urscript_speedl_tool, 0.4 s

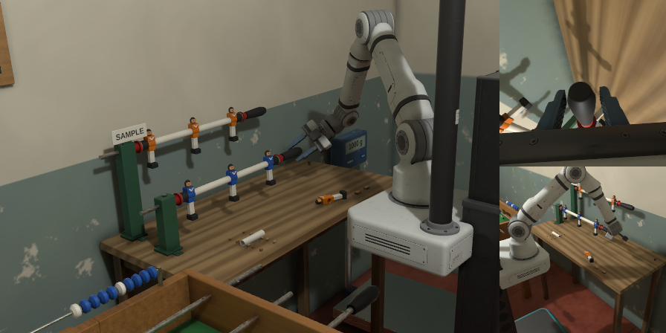R 132 555 1885, -82 57 -6, 52 71 -47, 44. Base. Camera 692, -2 30 95, 100 5 0

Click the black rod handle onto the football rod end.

speedl(in_tool([-0.002, 0.000, -0.061, 0.00, 0.00, 0.00]), a=5)
rq_move(115)
set_base([0.000, 0.000, 0.000])
